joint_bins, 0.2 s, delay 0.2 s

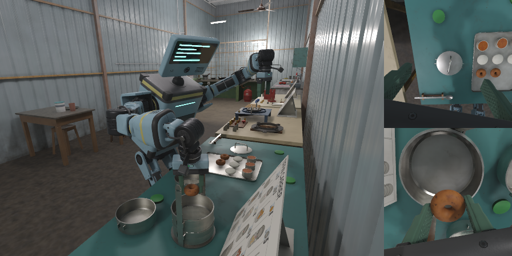R joints 122 52 -96 66 101 -94 63, 574 -434 143, -9 11 -99, -76 -65 0, 50. L joints 147 47 -92 87 -69 112 -137, 498 306 372, 0 0 -100, 0 -100 0, 110. Torso joints 415. Base. Camera 986 -897 534, -63 72 -28, 76 65 -3

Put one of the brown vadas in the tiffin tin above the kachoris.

128 128 128 127 128 128 128 113 128 128 128 128 128 128 128 255 128 128 128 128
